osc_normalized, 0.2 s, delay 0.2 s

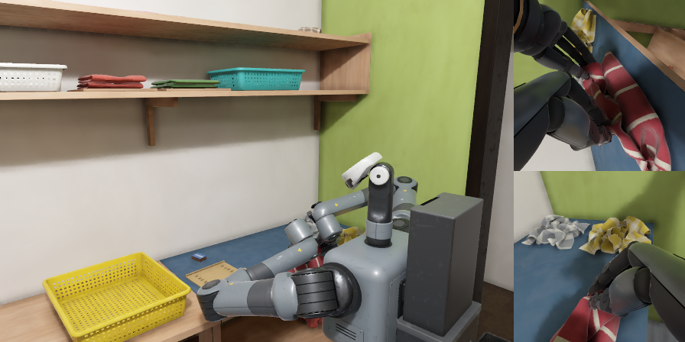R 447 -273 79, 66 -5 -75, -7 -100 0, 0, tips 16 39 125, 24 53 125, 6 52 127, -13 48 121. L 463 -149 77, 70 -5 -72, 7 100 0, 0, tips 15 -33 125, 23 -46 124, 6 -48 125, -13 -48 121. Base. Camera -389 834 663, 72 -67 -20, -69 -73 -2

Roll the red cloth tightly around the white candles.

[-0.004, 0.037, -0.016, 0.000, -0.067, 0.015, 1.00, 0.000, 0.000, 0.000, 0.000, 0.000, 0.000, 0.000, 0.000, 0.000, 0.000, 0.000, 0.000, -0.009, 0.002, -0.008, -0.008, -0.072, 0.001, 1.00, 0.000, 0.000, 0.000, 0.000, 0.000, 0.000, 0.000, 0.000, 0.000, 0.000, 0.000, 0.000, 0.000, 0.000, 0.000]
